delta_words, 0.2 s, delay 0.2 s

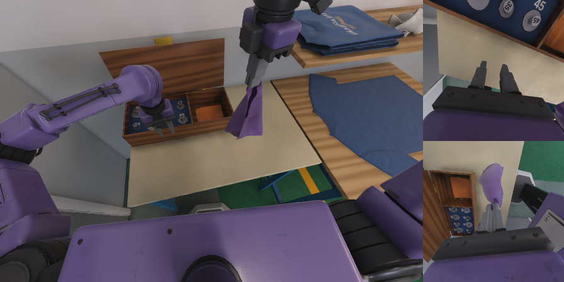R 99 223 296, 0 100 0, 46 0 -89, 2. L -169 441 298, 0 100 0, 92 0 38, 32. Base. Head -6 60. Camera 607, 0 87 50, 100 0 0

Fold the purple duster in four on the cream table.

R right 0 close 2 L right 0 B500500500
